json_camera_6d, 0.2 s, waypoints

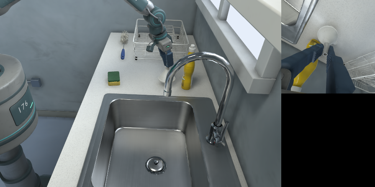R 130 -148 1092, 30 69 66, -38 -55 74, 15. Camera 1554, 2 -81 -59
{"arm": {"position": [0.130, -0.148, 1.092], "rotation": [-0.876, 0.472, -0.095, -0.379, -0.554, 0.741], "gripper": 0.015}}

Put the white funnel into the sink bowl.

{"arm": {"position": [0.131, -0.154, 1.086], "rotation": [-0.877, 0.471, -0.097, -0.379, -0.553, 0.742], "gripper": 0.010}}
